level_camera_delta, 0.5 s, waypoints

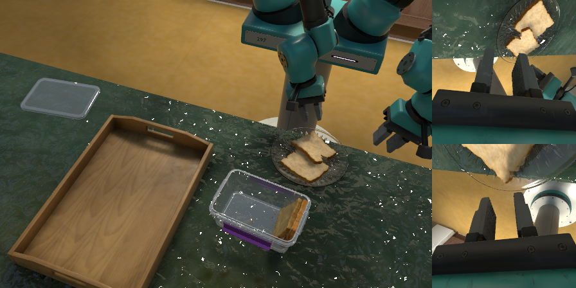R 274 860 854, 34 90 -26, -90 40 20, 28. L 401 763 673, -41 91 5, -88 -41 23, 28. Camera 1687, 1 76 65, 100 -1 0

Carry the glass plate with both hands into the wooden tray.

R491504502490560475500 L492569537504493525500
